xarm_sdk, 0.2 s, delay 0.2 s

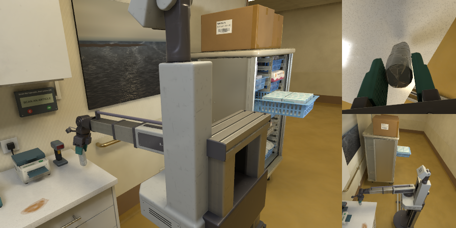R 753 136 131, 22 14 -97, 56 -83 0, 33. Base. Camera -398 577 641, 66 -70 -27, -73 -68 -4
arm.set_servo_cartesian([752.7, 136.0, 130.8, 179.9, -15.1, 33.8])
arm.set_gripper_position(300)
base.move(0.0, 0.0, 0.0)

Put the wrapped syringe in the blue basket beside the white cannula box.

arm.set_servo_cartesian([752.6, 135.8, 179.8, 179.8, -15.8, 33.8])
arm.set_gripper_position(277)
